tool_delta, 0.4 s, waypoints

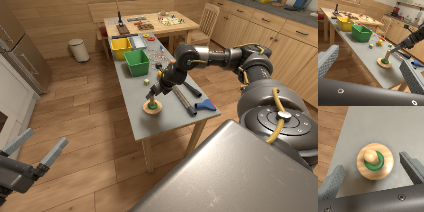R -21 487 537, -41 82 40, 69 0 73, 98. L -320 340 185, 26 7 96, 97 -3 -26, 110. Base. Camera 638, 0 74 67, 100 0 0

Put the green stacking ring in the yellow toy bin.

R467498583500500500484 L500500500
